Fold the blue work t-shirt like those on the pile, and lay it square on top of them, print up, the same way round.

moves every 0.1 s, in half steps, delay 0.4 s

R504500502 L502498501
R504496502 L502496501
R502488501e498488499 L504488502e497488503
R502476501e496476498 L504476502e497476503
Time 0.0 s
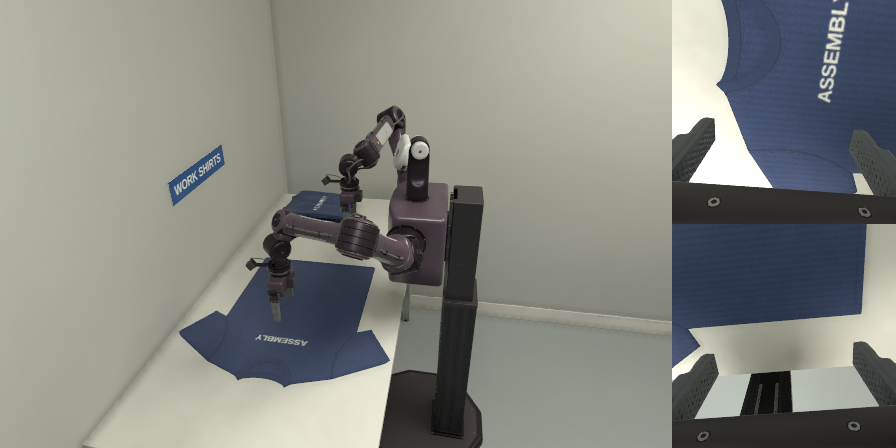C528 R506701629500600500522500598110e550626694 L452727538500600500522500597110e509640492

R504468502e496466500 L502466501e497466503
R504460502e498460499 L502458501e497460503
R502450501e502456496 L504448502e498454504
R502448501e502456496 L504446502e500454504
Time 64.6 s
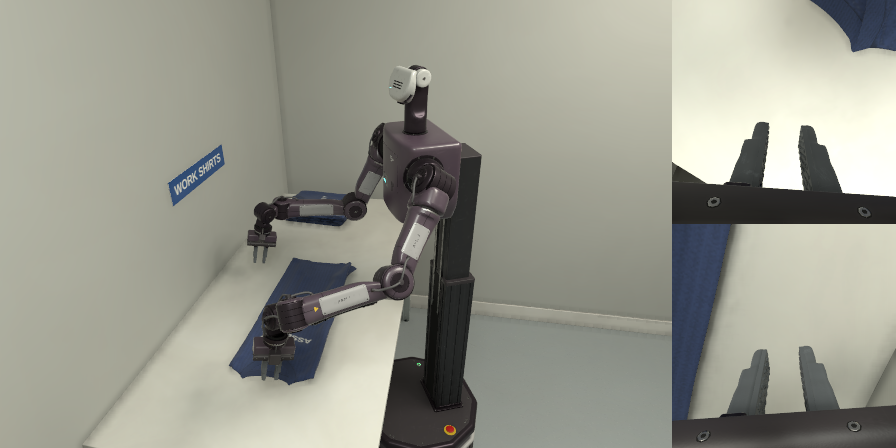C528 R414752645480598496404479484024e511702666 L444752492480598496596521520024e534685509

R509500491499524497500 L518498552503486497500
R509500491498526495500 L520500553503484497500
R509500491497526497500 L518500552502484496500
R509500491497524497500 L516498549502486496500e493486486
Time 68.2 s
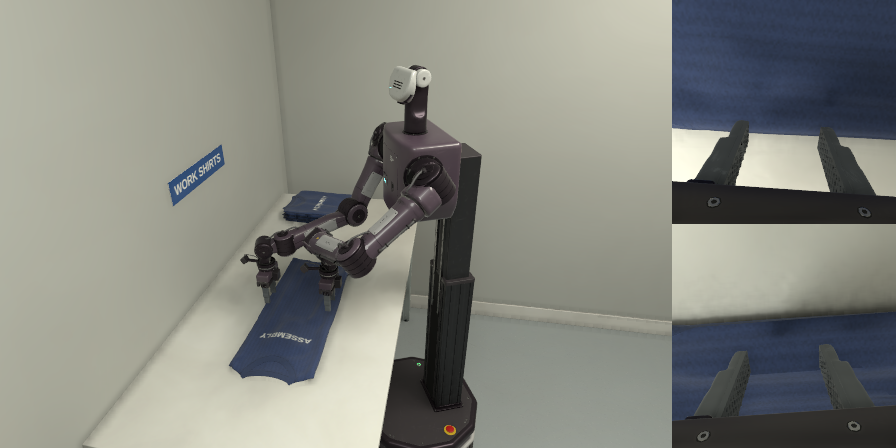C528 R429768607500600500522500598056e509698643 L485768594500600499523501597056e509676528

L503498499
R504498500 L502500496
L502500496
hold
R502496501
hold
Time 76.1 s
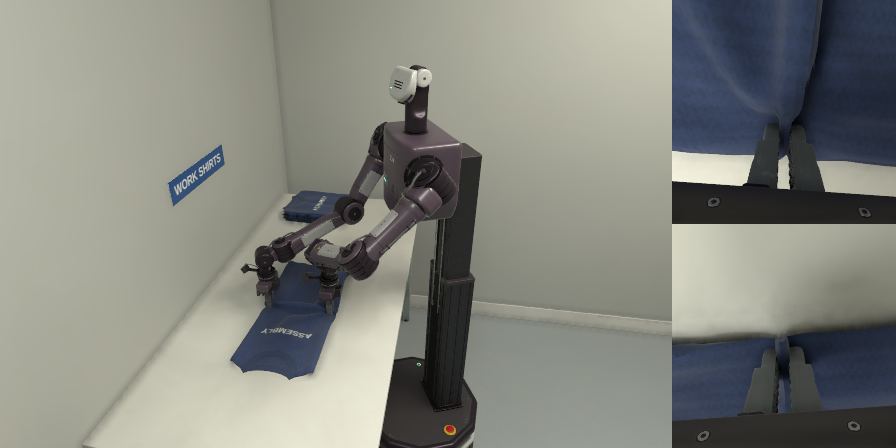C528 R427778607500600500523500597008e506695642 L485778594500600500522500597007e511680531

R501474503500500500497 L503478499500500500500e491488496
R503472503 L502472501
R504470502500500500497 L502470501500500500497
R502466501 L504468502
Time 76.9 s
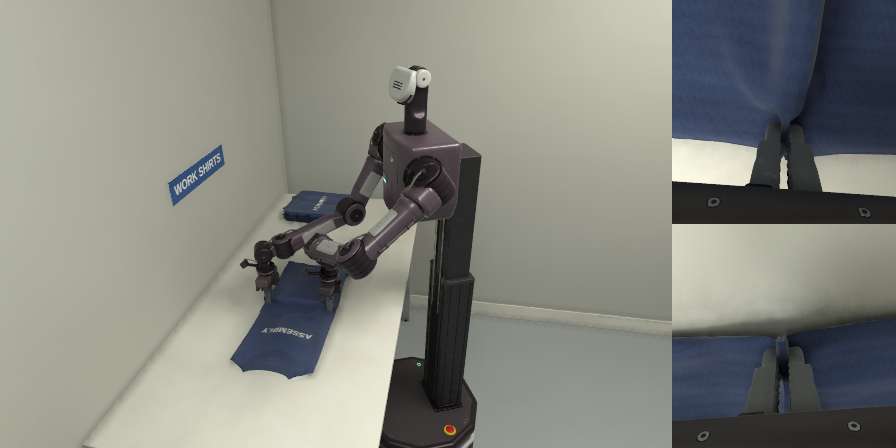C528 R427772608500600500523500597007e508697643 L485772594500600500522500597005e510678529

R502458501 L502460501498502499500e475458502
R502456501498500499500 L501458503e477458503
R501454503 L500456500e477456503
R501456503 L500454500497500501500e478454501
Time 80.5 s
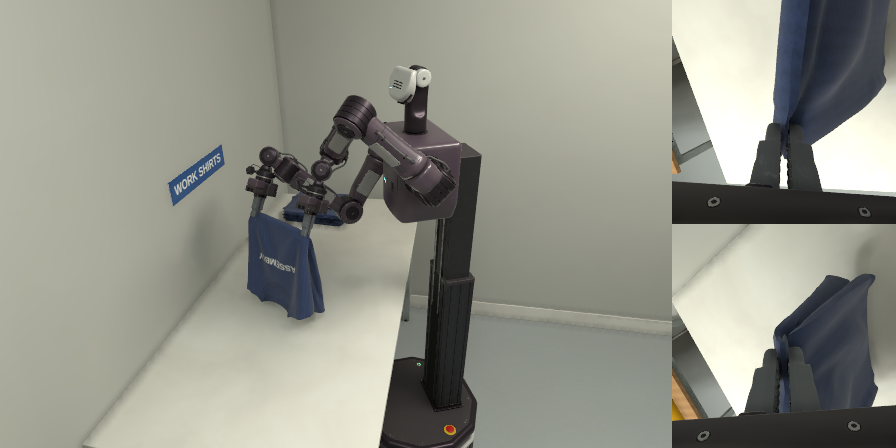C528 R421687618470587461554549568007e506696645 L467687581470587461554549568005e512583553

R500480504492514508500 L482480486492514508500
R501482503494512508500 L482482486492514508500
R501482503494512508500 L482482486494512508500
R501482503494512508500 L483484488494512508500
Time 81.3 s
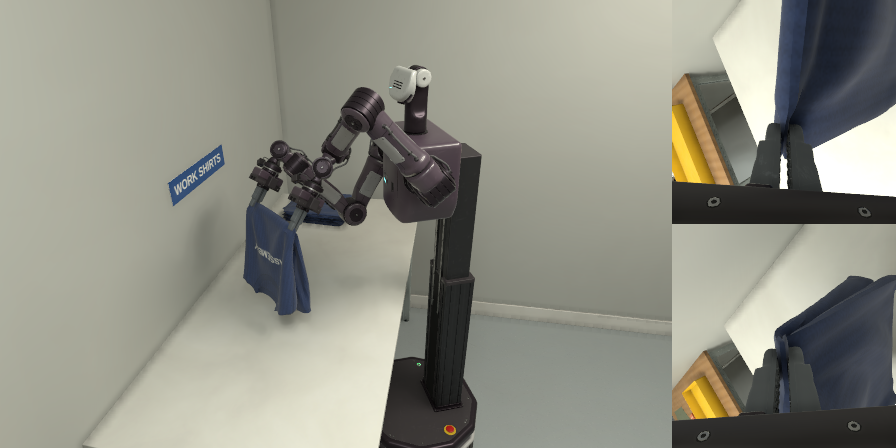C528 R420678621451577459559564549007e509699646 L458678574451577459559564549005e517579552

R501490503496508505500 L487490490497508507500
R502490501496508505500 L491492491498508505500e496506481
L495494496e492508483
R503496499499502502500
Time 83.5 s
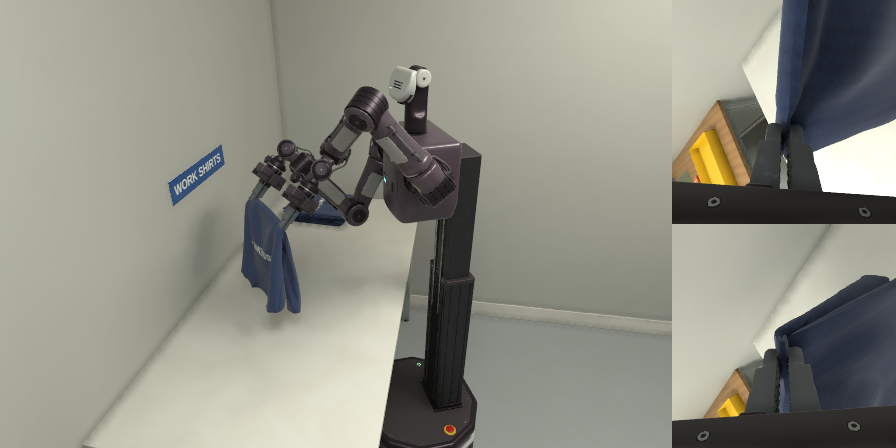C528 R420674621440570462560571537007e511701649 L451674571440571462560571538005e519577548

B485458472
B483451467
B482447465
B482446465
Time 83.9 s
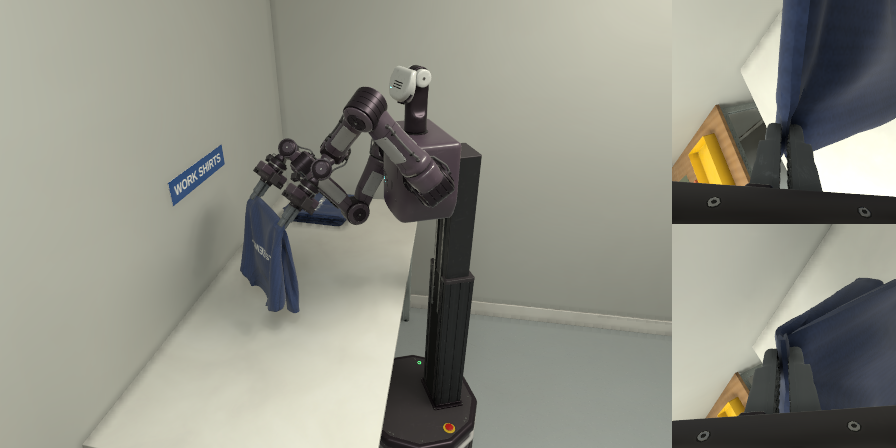C528 R421674627439571464561571537007e513701655 L451675576439571464560571537005e518577554

L503500493500502500500 B482449466
B483454469
B486461473
B490471480
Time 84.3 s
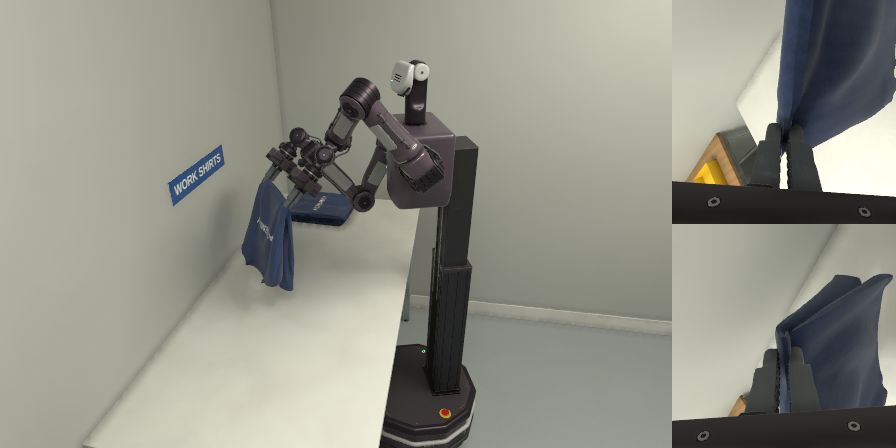C528 R427674666436570469564571530007e521701683 L452674612436570469564571530005e516577581

B494482488
B498492495
B500493495
B499484490
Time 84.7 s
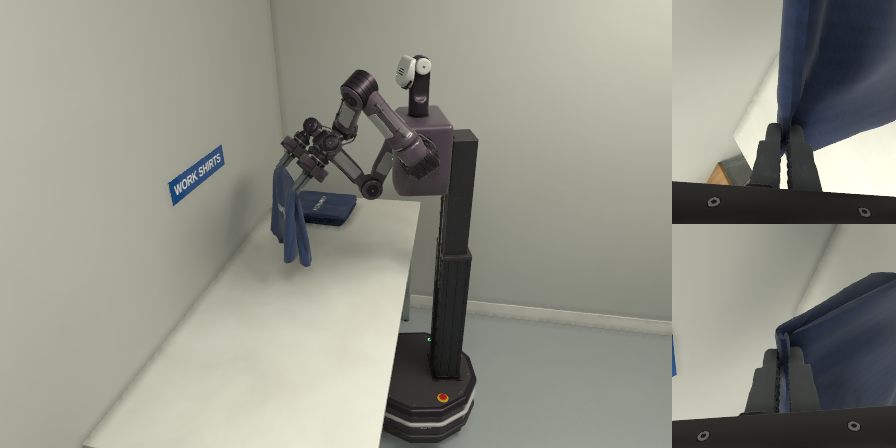C528 R436674702433570475566571524007e531701709 L456674646433570476566571523005e517577608

B498472483
B497461476
B496452471
B495447468
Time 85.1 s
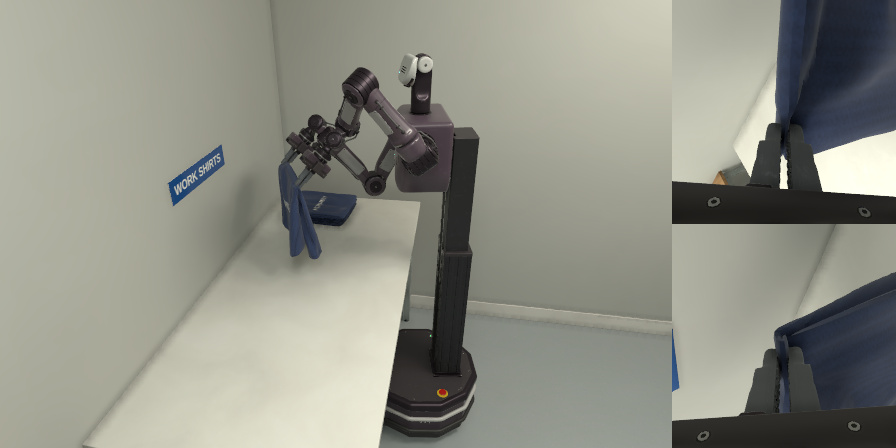C528 R438674710433570478567571522007e534700716 L457675653433571478567571522005e517577615

B495445466
L500498489 B495446466
B495450469
B496455472
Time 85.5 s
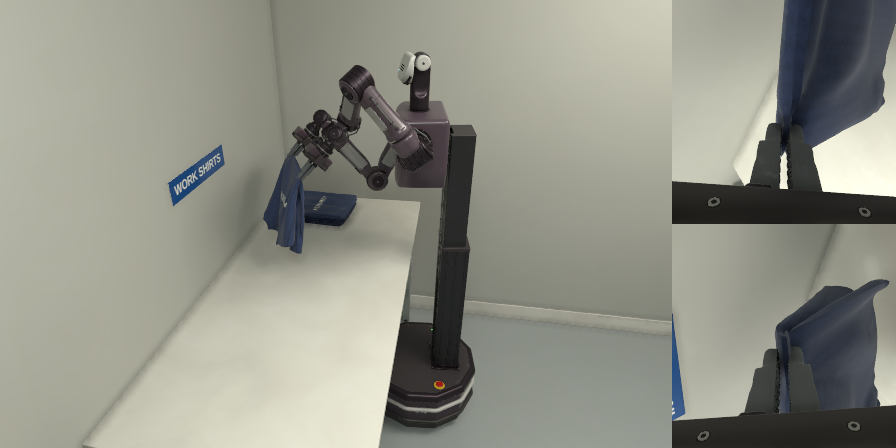C528 R444674736431570482568571517007e540701735 L459674679431571482568571517005e516577637

B497461476
B497470481
B498482488
B500493495
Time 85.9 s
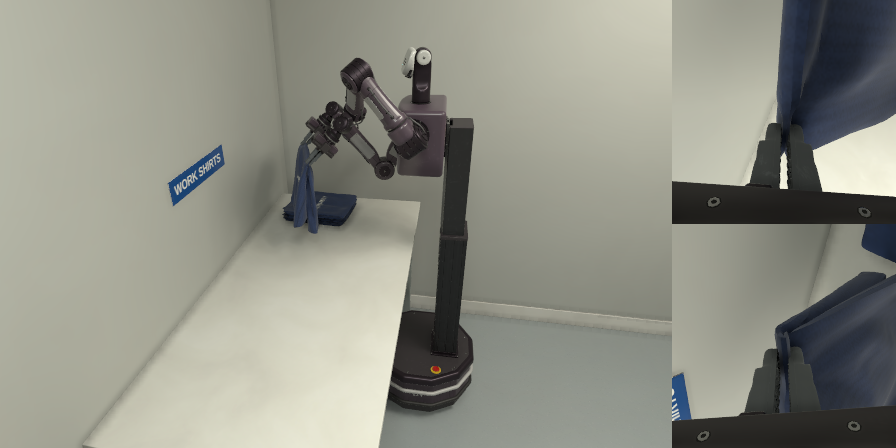C528 R456674774430570489570571510007e551701763 L464674716430570489570571510005e517577666

hold
hold
hold
hold
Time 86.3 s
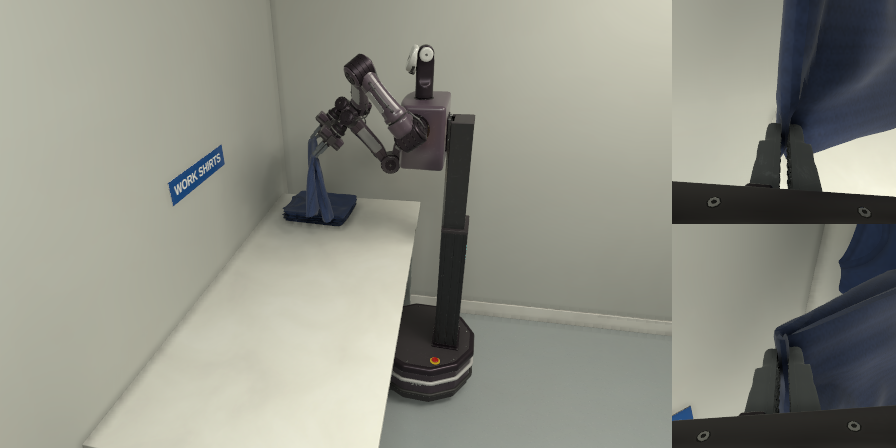C528 R465674796429570493570571506007e559701778 L470674737429570493570571506005e519577684

hold
hold
hold
hold
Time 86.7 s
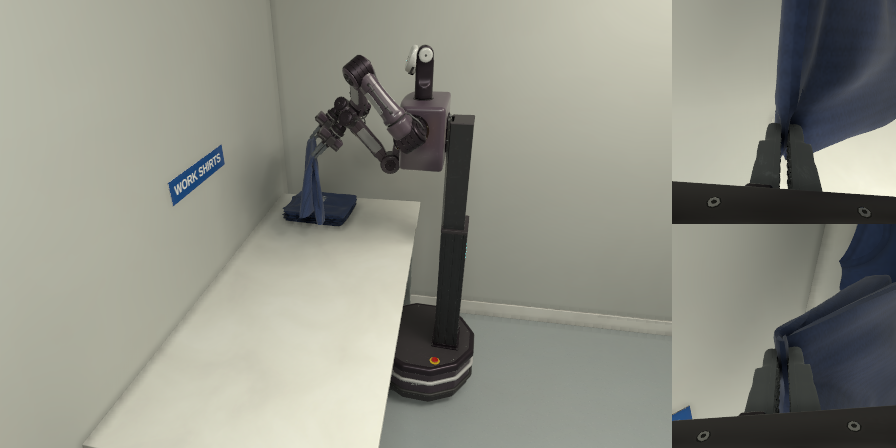C528 R464674794429571494570571507007e558701778 L469675734429571494570571506005e519577684

hold
hold
hold
hold
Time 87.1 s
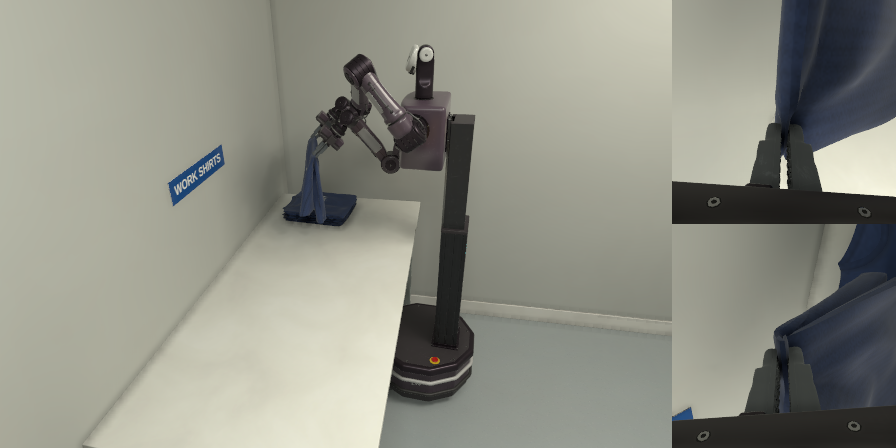C528 R465674796429570494570571506007e559701778 L470674736429570494570571506005e519577684

hold
hold
hold
hold
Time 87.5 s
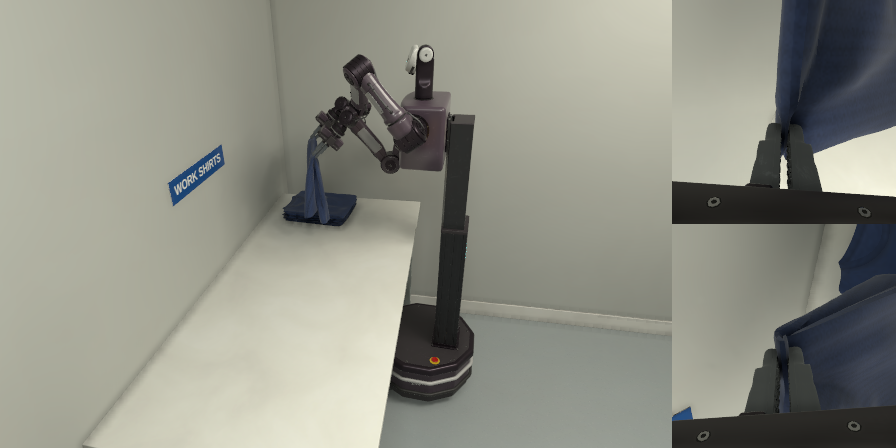C528 R464674795429570494570571506007e559701778 L469674736429571494570571506005e519577684

hold
hold
hold
hold
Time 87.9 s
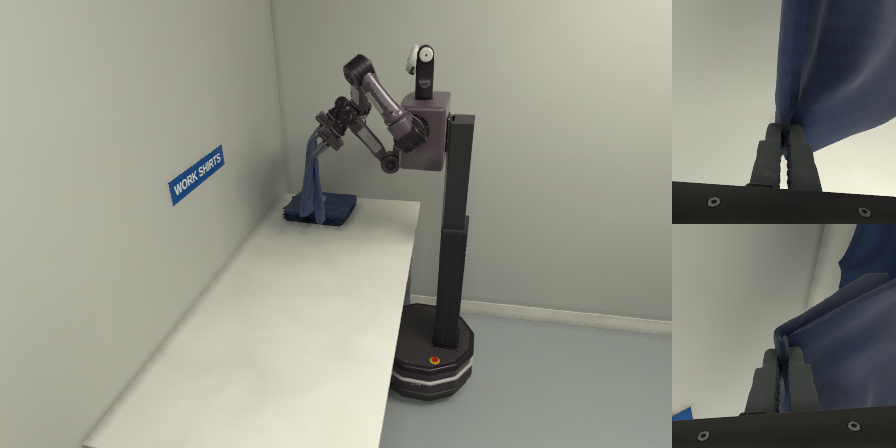C528 R464674795429570494570571506007e559701778 L469674736429570494570571506005e519577684

hold
hold
hold
hold
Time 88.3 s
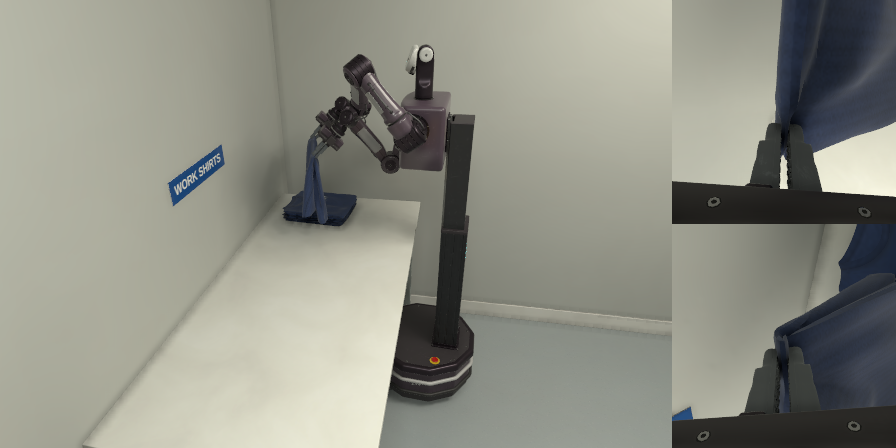C528 R464674795429570494570571506007e559701778 L469674736429570494570571506005e519577684

hold
hold
hold
hold
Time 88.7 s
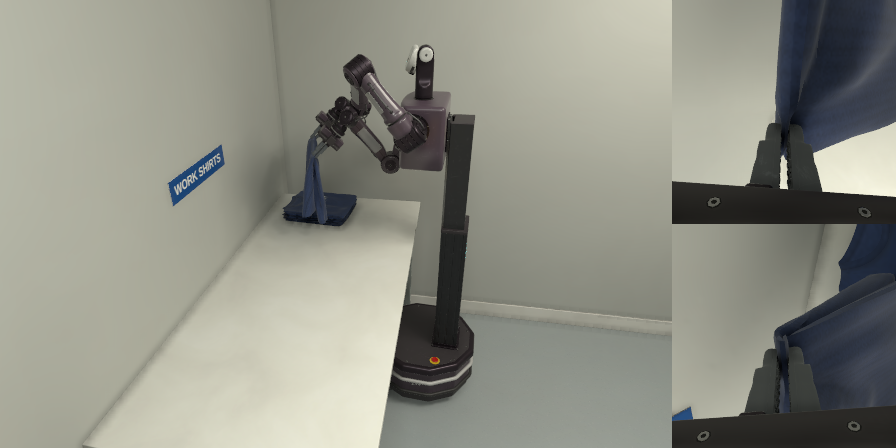C528 R464674795429570494570571506007e559701778 L469674736429570494570571506005e519577684

hold
hold
hold
hold
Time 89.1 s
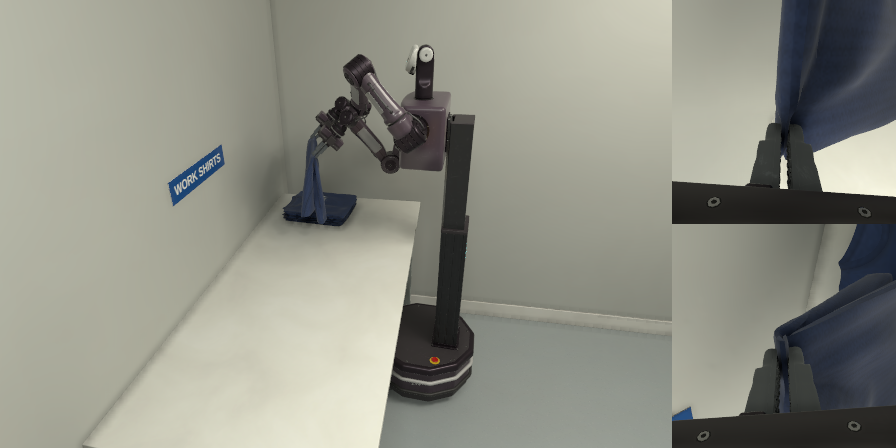C528 R464674795429570494570571506007e559701778 L469674736429570494570571506005e519577684

hold
R504498500 L503498499
R508498508500504500500 L501498507500504500500
R510498517500506500500 L499498517500506500500
R511500525500508500500 L498498525500508500500
R514500533499510502500 L498498530499510502500
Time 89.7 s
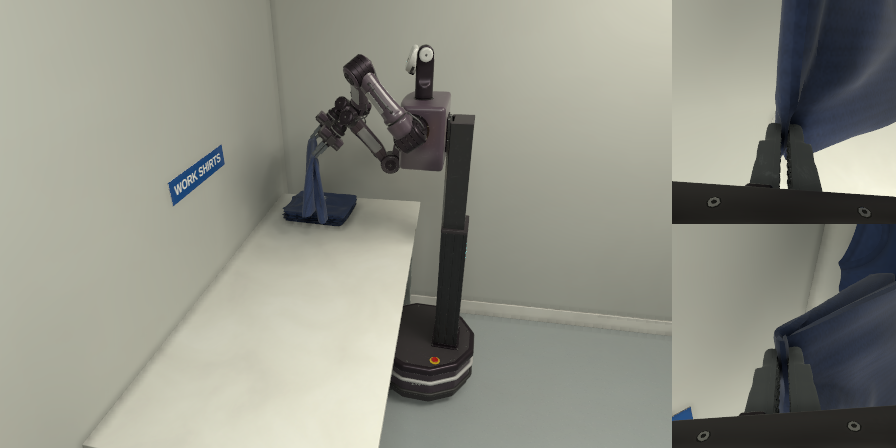C528 R464674795429570494570571506007e559701778 L469674736429570494570571506005e519577684

R517498536499512502500 L495498535501512503500
R518496539499512502500 L494498539501512503500
R518498539501512503500 L493496541501512503500
R519498541501514503500 L494498543501514503500
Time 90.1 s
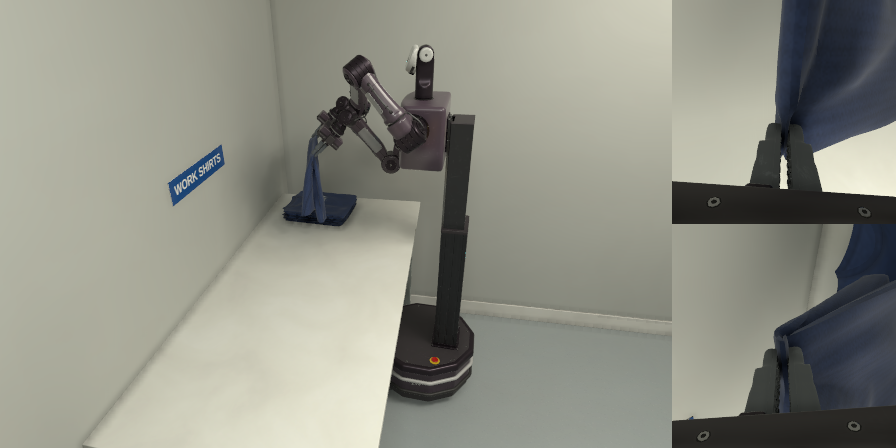C528 R466674800429570497570571503007e559701780 L468674740429571497571571503005e519578685

R520498544499514502500 L493498545501514503500e500508520
R520498544499514502500 L493498545501514503500e501506522
R521498542501514503500 L491496544499514502500e498508519
R520496539501514503500 L491498544499514502500
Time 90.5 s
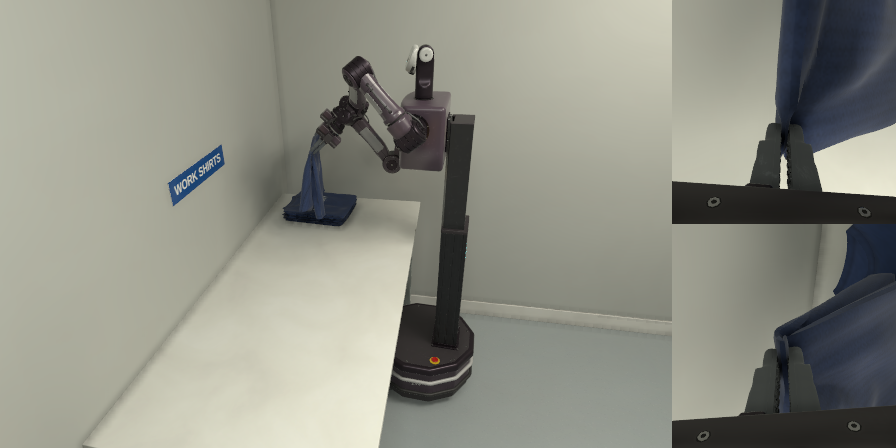C528 R470674809428569504569572497007e562702783 L466674749428569504569572497005e518579689

R519498537499514502500 L493498541501514503500
R515498535499512502500 L494498539501512503500
R515498531502512501500 L495498535501512503500
R515498526502510501500 L497498531501510503500
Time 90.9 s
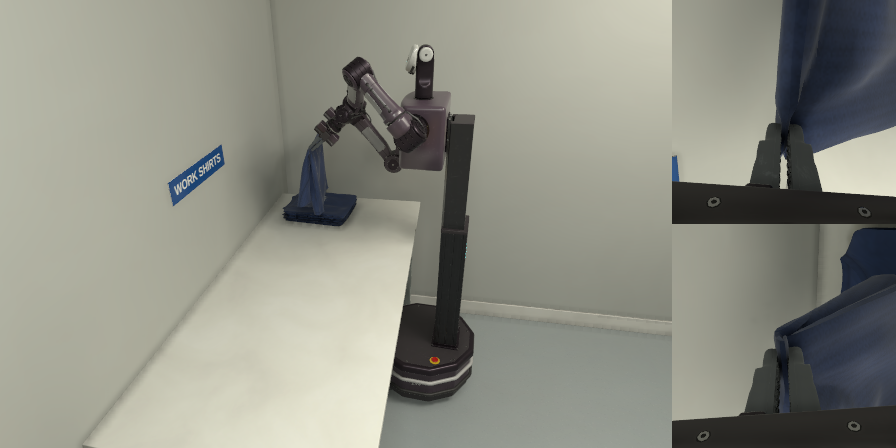C528 R474674819428568511567573490007e564703786 L464674760428568511568573489005e518581693

R513498521501508503500 L497496527502508501500
R510496517499506502500 L497498521502508501500
R508496508500504500500 L499498508
hold
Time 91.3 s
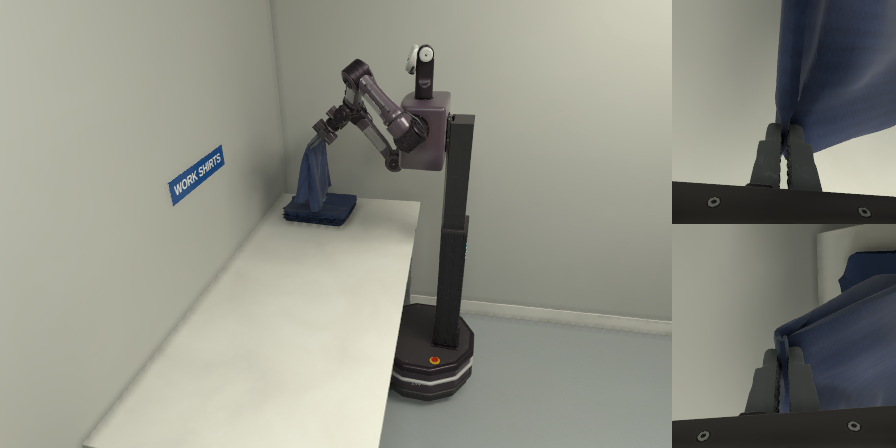C528 R477674827429568518566574484007e566703790 L462674769428567518565574484005e518583696

hold
hold
L503498497
hold
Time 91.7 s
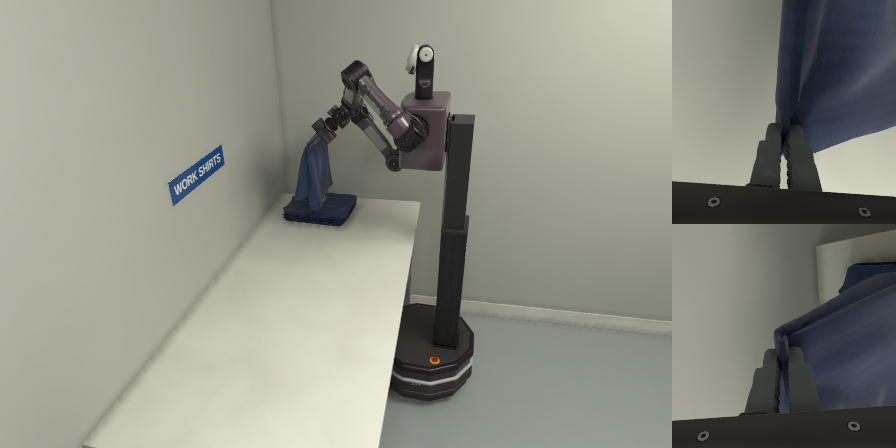C528 R478674830429567521565574482007e567703791 L461674773429567521564574482005e517584698

L503498497
hold
hold
hold
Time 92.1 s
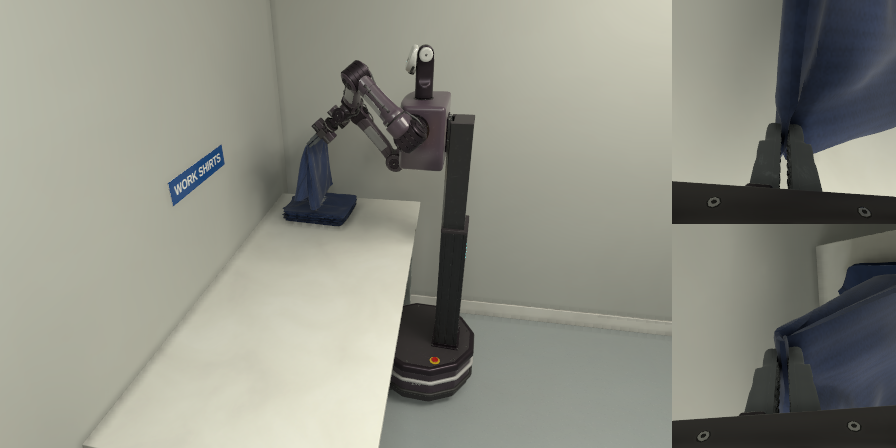C528 R478674830429567521565574482007e567703791 L461674773429567521564574482005e517584698

hold
hold
hold
hold
hold
